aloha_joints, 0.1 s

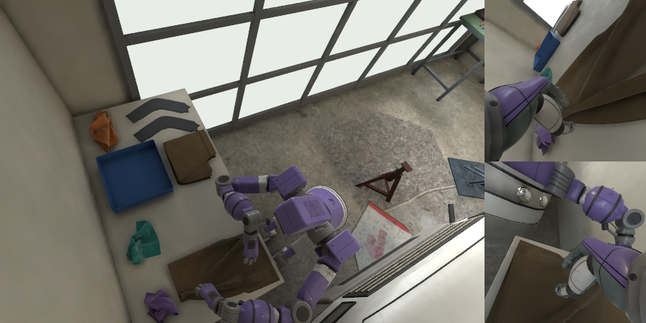R joints 104 37 -47 134 77 -86 26, 410 -14 125, 3 6 -100, 50 87 7, 37, tips 15 21 124, 21 73 125, 4 73 125, -13 74 122. L joints 122 22 -75 61 102 -65 -64, 680 28 82, 33 -2 -95, 4 100 0, 33, tips 15 -23 124, 21 -71 125, 4 -70 125, -12 -71 122. Torso joints 268. Base. Camera 729 39 1469, -36 -32 -87, -83 54 15
[2.135, 0.391, -1.302, 1.072, 1.783, -1.143, -1.117, 0.34, 0.015, -0.023, 0.124, 0.021, -0.071, 0.125, 0.004, -0.070, 0.125, -0.012, -0.071, 0.122, 1.810, 0.652, -0.826, 2.331, 1.340, -1.508, 0.456, 0.39, 0.015, 0.021, 0.124, 0.021, 0.073, 0.125, 0.004, 0.073, 0.125, -0.013, 0.074, 0.122, 0.268, 0.000, 0.000, 0.000]

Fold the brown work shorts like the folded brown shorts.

[2.143, 0.435, -1.340, 1.162, 1.821, -1.131, -1.065, 0.34, 0.015, -0.023, 0.124, 0.021, -0.071, 0.125, 0.004, -0.070, 0.125, -0.012, -0.070, 0.122, 1.801, 0.769, -0.768, 2.332, 1.366, -1.529, 0.482, 0.40, 0.015, 0.021, 0.124, 0.021, 0.073, 0.125, 0.004, 0.074, 0.125, -0.013, 0.074, 0.122, 0.267, 0.000, 0.000, 0.000]
